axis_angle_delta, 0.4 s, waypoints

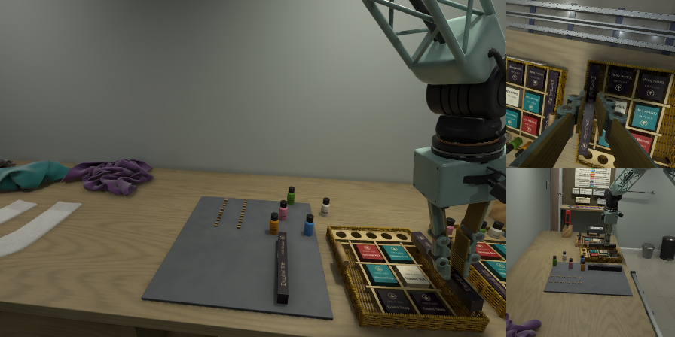R 429 -927 86, 2 -22 -97, -6 97 -22, 19. Base. Camera 7 -571 442, 92 9 -39, 10 -99 2

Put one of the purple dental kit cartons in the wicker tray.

position: 0.0 0.0 -0.2; rotation: 1.00 0.08 0.02 0.1; gripper: 1.4
